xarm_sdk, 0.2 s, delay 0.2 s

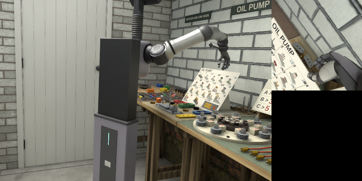R 562 -366 1137, -24 16 -96, 86 -41 -29, 27, tips 12 20 105, 18 59 106, 4 59 105, -11 59 102. Base. Camera -1106 -881 1203, 79 59 -16, 61 -79 6
arm.set_servo_cartesian([561.8, -366.0, 1137.3, -163.2, -2.2, 64.0])
arm.set_gripper_position(281)
arm.move_thumb(12.5, 19.7, 104.8)
arm.move_index(17.7, 59.2, 105.7)
arm.move_middle(3.6, 58.8, 105.4)
arm.move_ring(-10.7, 58.9, 102.4)
base.move(0.0, 0.0, 0.0)

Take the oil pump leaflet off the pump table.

arm.set_servo_cartesian([557.8, -362.6, 1128.5, -163.2, -2.2, 63.9])
arm.set_gripper_position(171)
arm.move_thumb(12.5, 26.8, 103.8)
arm.move_index(17.7, 54.0, 104.7)
arm.move_middle(3.7, 56.8, 105.4)
arm.move_ring(-10.7, 53.9, 102.3)
base.move(-0.2, 0.1, 0.0)
